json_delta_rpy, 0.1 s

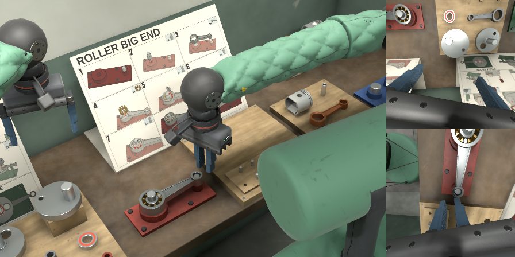R 558 111 943, 1 1 -100, 82 58 1, 17. L 628 429 1084, 2 5 -100, -2 100 5, 110. Camera -211 351 1743, 73 -21 -65, -31 -95 -5

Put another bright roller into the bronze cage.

{"right": {"position": {"x": 3.0, "y": -20.0, "z": -2.2}, "rotation": {"roll": -0.1, "pitch": -0.2, "yaw": 3.0}}}
